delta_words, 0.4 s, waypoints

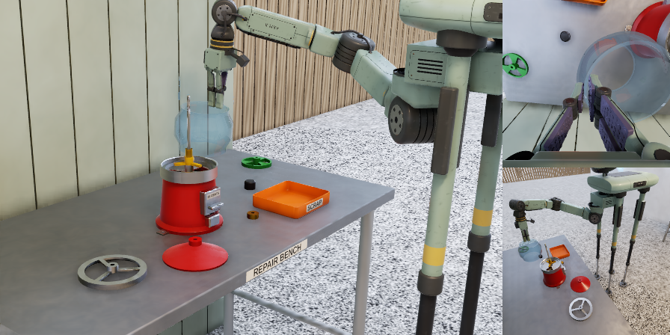R -85 380 1820, -7 100 4, -52 0 -85, 7. Base. Camera 645, 1 30 95, 100 -2 0

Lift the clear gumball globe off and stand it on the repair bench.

R left 10 down 100 away 30 tipaway 0 close 7 B500501500
